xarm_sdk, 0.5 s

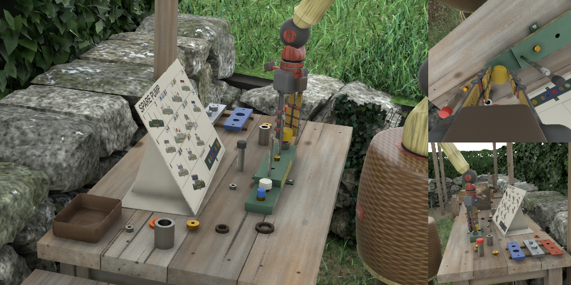R 375 -209 92, 0 -1 -100, 76 65 0, 40. Base. Camera 751 1636 804, -9 -92 -38, -100 8 5
arm.set_servo_cartesian([375.0, -209.2, 92.5, -179.7, 0.3, 130.9])
arm.set_gripper_position(256)
base.move(0.0, 0.0, 0.0)

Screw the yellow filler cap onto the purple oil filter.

arm.set_servo_cartesian([374.5, -208.9, 76.6, -179.7, 0.2, 130.9])
arm.set_gripper_position(9)
base.move(-0.1, 0.1, 0.0)
